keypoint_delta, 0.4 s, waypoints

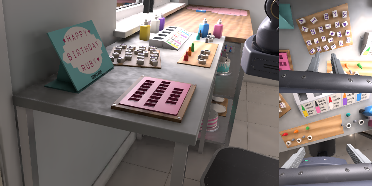R 327 52 1337, 0 100 0, 48 0 88, 110. L 41 134 1103, 0 100 0, 39 0 92, 29. Camera 322, 2 39 92, 100 -6 0

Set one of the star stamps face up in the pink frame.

R500500500 L495623611496500503503500500
